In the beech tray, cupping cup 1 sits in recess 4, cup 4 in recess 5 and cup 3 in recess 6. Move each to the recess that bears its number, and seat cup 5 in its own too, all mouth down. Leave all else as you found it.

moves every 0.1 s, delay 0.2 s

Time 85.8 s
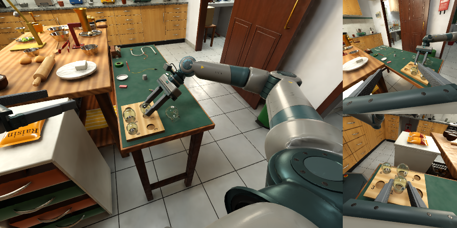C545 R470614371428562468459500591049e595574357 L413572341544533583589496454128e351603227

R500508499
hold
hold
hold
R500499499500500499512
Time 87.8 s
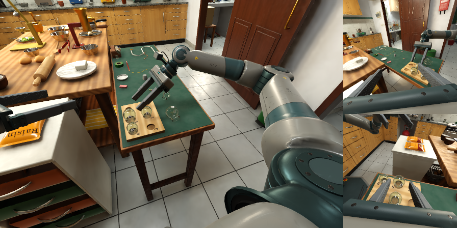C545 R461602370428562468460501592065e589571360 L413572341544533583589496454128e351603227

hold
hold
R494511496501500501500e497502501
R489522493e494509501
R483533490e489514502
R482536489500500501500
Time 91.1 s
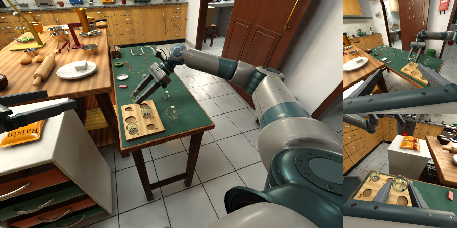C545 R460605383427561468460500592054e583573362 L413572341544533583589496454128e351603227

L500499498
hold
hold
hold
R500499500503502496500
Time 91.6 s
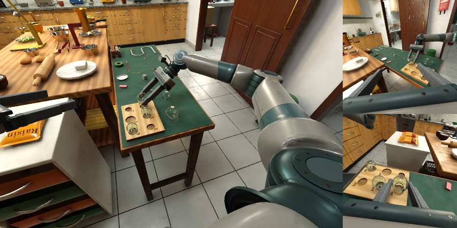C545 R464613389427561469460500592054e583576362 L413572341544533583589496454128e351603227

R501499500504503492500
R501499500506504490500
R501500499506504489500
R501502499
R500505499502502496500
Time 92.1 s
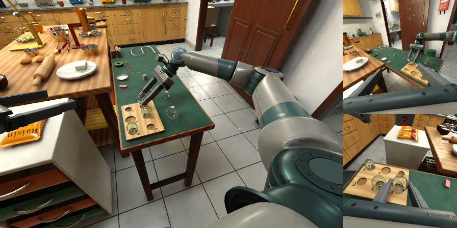C545 R464613389431568474463499593054e583573363 L413572341544533583589496454128e351603227

R500508499
R500509499
R500509499
R501507499
hold
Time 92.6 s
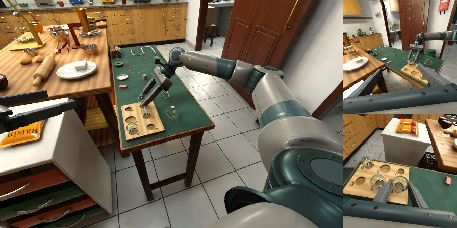C545 R464616389434572477465498594054e582572363 L413572341544533583589496454128e351603227

R500501499
hold
R500499499
hold
hold
R500499499500500500512
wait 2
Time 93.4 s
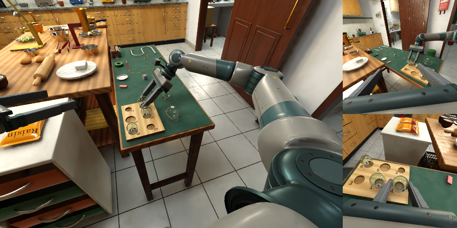C545 R464617389434572477465498594054e582573363 L413572341544533583589496454128e351603227

hold
R503493500
R507484501
R512470501
R516458499500499501500
R515456487499497502497
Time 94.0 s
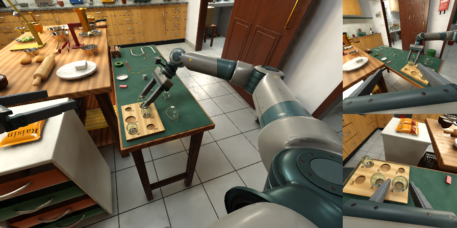C545 R465615389434572477465499594066e583572363 L413572341544533583589496454128e351603227

R510465468498495503500
R502479450497494504497
R496492439497494505500
R492499434496494505500e513505494
R491502433496493506500e510505495
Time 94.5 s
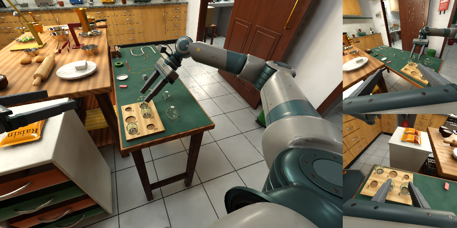C545 R469602380433569473461499592060e589567361 L413572341544533583589496454128e351603227

R491502438496494505496e508506496
R493502445497494505500
R495501460
R497500476
R498500489499499501500
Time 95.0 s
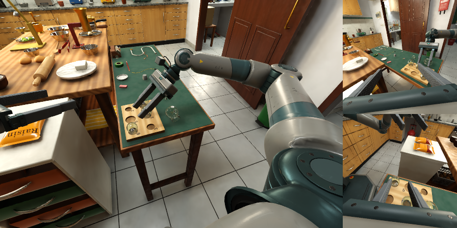C545 R465602355431563465454499589056e593569359 L413572341544533583589496454128e351603227

hold
hold
hold
R495510496
R489521492499499500500
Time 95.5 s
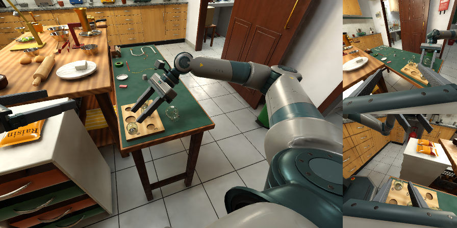C545 R464603352431562463453500588056e594570358 L413572341544533583589496454128e351603227

R484532489
R482535489
R485531490
R489524492
R493514495
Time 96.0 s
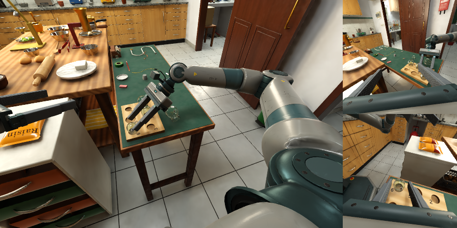C545 R459613349431561461452501588056e590575359 L413572341544533583589496454128e351603227

R497506497
hold
hold
hold
R500499499500500500481
hold
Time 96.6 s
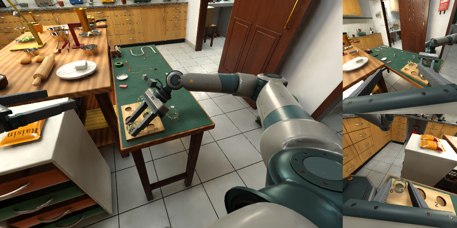C545 R457618347431561462452501588056e588578360 L413572341544533583589496454128e351603227

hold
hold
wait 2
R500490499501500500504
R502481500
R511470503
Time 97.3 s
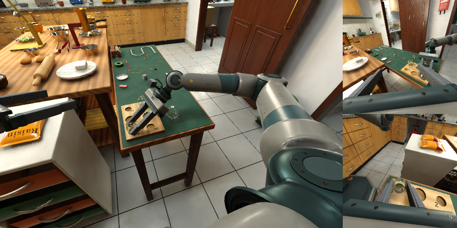C545 R457618347431561462452501588044e587578360 L413572341544533583589496454128e351603227

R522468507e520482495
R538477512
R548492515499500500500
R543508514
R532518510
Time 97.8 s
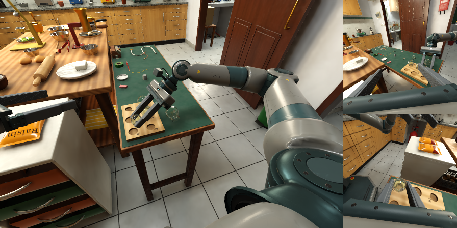C545 R465608350431562463452500588044e593573359 L413572341544533583589496454128e351603227

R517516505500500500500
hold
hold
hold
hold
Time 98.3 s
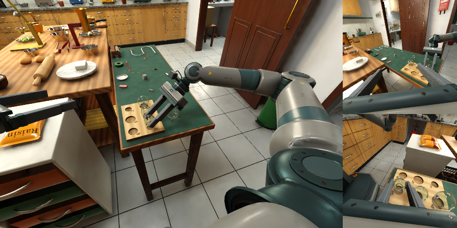C545 R475613353431561462452500588044e603573353 L413572341544533583589496454128e351603227

R500499499502500496500
R500500500504500491500
R500500500506500488500
R501501500507500487500
R501503499505500490500
R501505499
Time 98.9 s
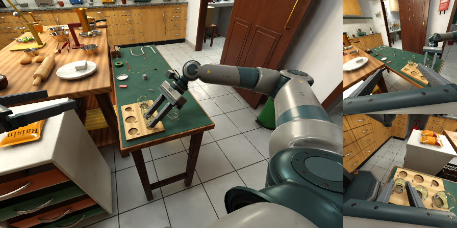C545 R475613354435567464452501588044e600571354 L413572341544533583589496454128e351603227

R501508499
R500509499
R500509499
R500507499
R500505499
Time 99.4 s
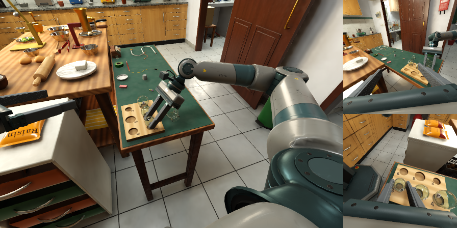C545 R475616354442574467453502588044e597570356 L413572341544533583589496454128e351603227

hold
hold
hold
R500500499500500500512
hold
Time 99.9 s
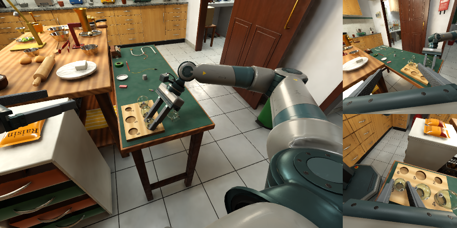C545 R475618354441574467453502588044e597571356 L413572341544533583589496454128e351603227

hold
hold
R503492500
R507482503
R511471507500503498500
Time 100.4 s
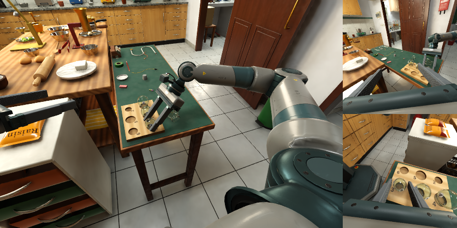C545 R475618354441574467453502588056e597571356 L413572341544533583589496454128e351603227

R515466509499508493500
R515467511497514489503e503478501
R515475511496517486500e498477503
R513483510496518485500
R512488510496518485500
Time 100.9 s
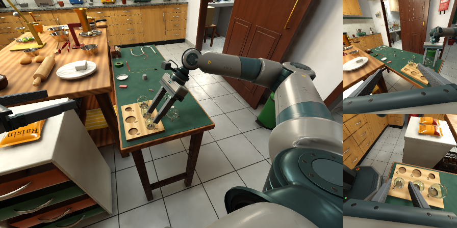C545 R480608357444578471462507592059e600566356 L413572341544533583589496454128e351603227

R510492510496518485503
R510494510496518485500
R510496509496518485500
R510498509496518485500
R509498508496518485504
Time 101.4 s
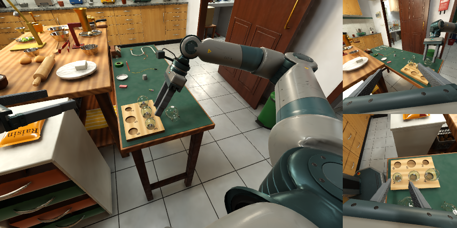C545 R485604361455587479488518598062e598559357 L413572341544533583589496454128e351603227

R509499508496518485500
R509499508496518485500
R509500508496518485500
R509499508496519485504
R509500507496519484500
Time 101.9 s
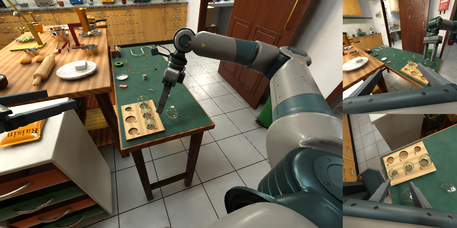C545 R489604365469593482518524595066e592556360 L413572341544533583589496454128e351603227

R509500507496518484500
R509500507496518485500
R509501507496518485504
R510500507497518485500
R509500507496518485500
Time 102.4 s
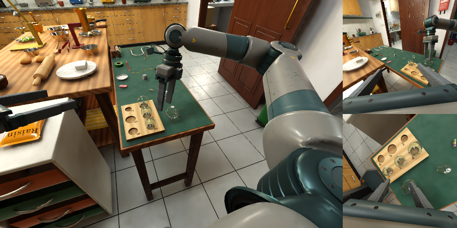C545 R492604368484597482547523585074e586553363 L413572341544533583589496454128e351603227

R510500506496518484500
R509500506496518485504e479492506
R509499506496518485500e481492505
R509499506496518485500e480492505
R509499506496518485500
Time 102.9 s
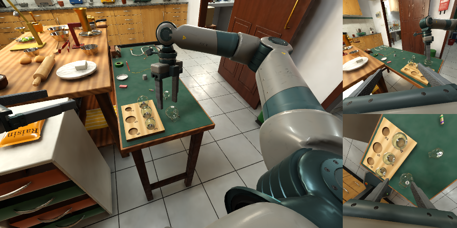C545 R496605371500598478571516569078e579550365 L413572341544533583589496454128e351603227

R508499506497517485503
R508499505497516486500e482488503
R506499503498513489500e485487502
Re490489501
hold
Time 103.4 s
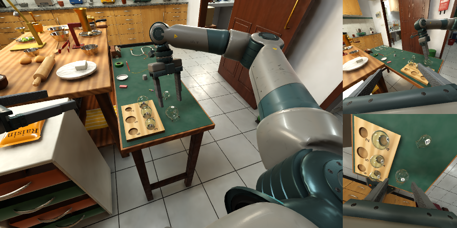C545 R500605374513595470587503549081e572547367 L413572341544533583589496454128e351603227

hold
R501499499500500500500
hold
R501501499
R501512498
R503525496
R504536494499499500500
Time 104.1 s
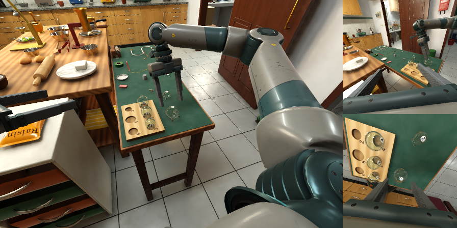C545 R500605374516594469589500545081e570544367 L413572341544533583589496454128e351603227

R505540492
R504536493
R503528494
R501516496
hold
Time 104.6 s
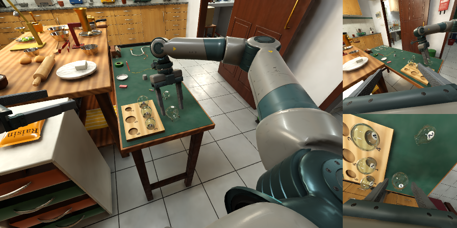C545 R501617372516593468589500545081e572551367 L413572341544533583589496454128e351603227

hold
hold
R501499499501500500471
hold
hold
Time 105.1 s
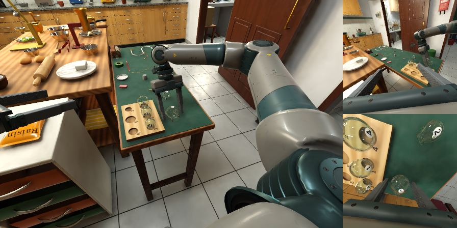C545 R502622371516593468589500545081e572553367 L413572341544533583589496454128e351603227

hold
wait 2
R500490499500500500504
R500480499
R499466499501496504500
R498457500502491509500e510481496
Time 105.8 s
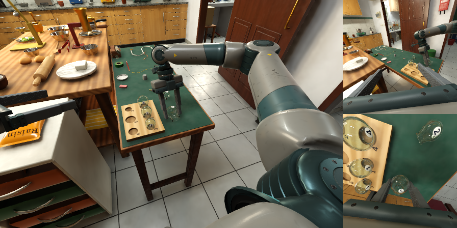C545 R502621371516594469589500545059e572552367 L413572341544533583589496454128e351603227

R495455500503487513500
R492457500504485516500
R488464499504484517500
R485471499504484517500
R482477499504484517500
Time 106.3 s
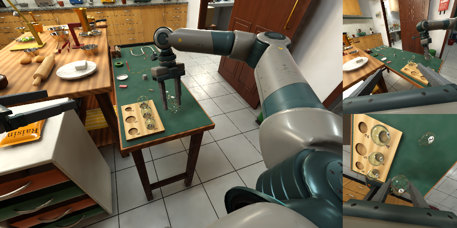C545 R500606372508596473583509556059e577546365 L413572341544533583589496454128e351603227

R480482498504483517500
R478486497504483517500
R477489497504483517500
R476492497504484517500
R476494497504484518500
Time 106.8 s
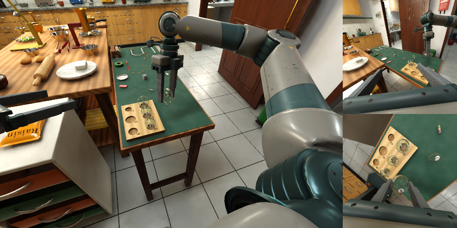C545 R493597372490597479563522574059e581545364 L413572341544533583589496454128e351603227

R475496496504484518500
R475497495505484518500
R474497495505483518500
R474497495504483517500
R474497495504483517500
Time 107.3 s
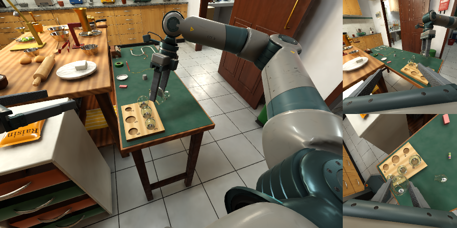C545 R483595371472594481538529588059e583549363 L413572341544533583589496454128e351603227

R474498495504484517500e499511501
R475498495504484518500
R475497495504484518500
R476498494504484518500
R475499494504484518500
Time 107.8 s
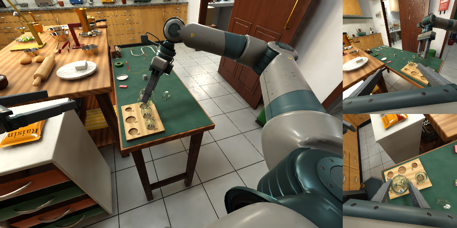C545 R473595369455587478509529595059e584554363 L413573341544533583589496454128e351603227

R475500494505484517500
R476502494505484517500
R477504494505483517500
R477507494504483518500
R478511494504483518500
